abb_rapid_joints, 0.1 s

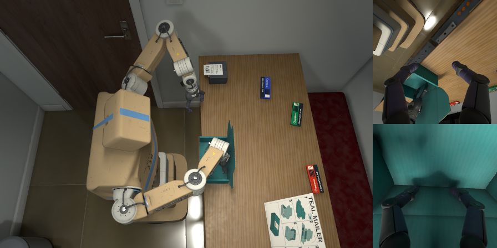R joints 86 -17 -101 47 -73 -9 64, 471 2 30, 23 1 -97, 0 100 1, 66, tips 0 -41 146, 0 42 147. L joints 123 58 -110 137 -73 9 34, 319 291 167, 15 -14 -98, 71 71 0, 72, tips 0 45 146, 0 -44 147. Torso joints 464. Base. Camera 291 -391 1501, -2 39 -92, 100 -1 -3
T_ROB_R: MoveAbsJ [86.2,-16.8,-101.0,46.6,-73.2,-9.2,64.1], vmax, fine, tool0;
T_ROB_R: g_MoveTo 66.2;
T_ROB_R: Set_thumb [0.0,-41.2,146.0];
T_ROB_R: Set_index [0.0,41.6,146.5];
T_ROB_L: MoveAbsJ [123.1,58.4,-109.9,137.4,-73.0,9.1,34.4], vmax, fine, tool0;
T_ROB_L: g_MoveTo 72.1;
T_ROB_L: Set_thumb [0.0,44.7,146.0];
T_ROB_L: Set_index [0.0,-44.0,146.8];
Set_torso [464.5];
Set_base [0.0,0.0,0.0];

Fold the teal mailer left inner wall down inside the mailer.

T_ROB_R: MoveAbsJ [86.2,-16.8,-101.1,46.4,-73.2,-9.1,63.9], vmax, fine, tool0;
T_ROB_R: g_MoveTo 66.9;
T_ROB_R: Set_thumb [0.0,-42.2,146.0];
T_ROB_R: Set_index [0.0,41.4,146.5];
T_ROB_L: MoveAbsJ [123.1,58.3,-109.9,137.3,-73.0,9.1,34.4], vmax, fine, tool0;
T_ROB_L: g_MoveTo 72.3;
T_ROB_L: Set_thumb [0.0,45.0,146.0];
T_ROB_L: Set_index [0.0,-44.4,146.8];
Set_base [4.8,0.0,0.0];
